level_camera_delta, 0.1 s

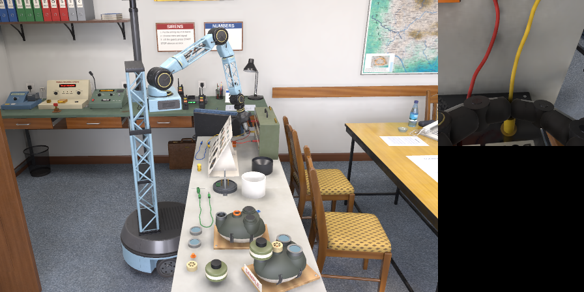R 207 955 2723, 31 94 11, 1 -11 99, 0, tips 0 -12 159, 30 99 174, 0 8 161, -30 98 175. Camera 1024, -1 36 93, 100 2 0

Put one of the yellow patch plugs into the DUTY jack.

R500499500500500500511t500491499i500520487m500511499r500522486
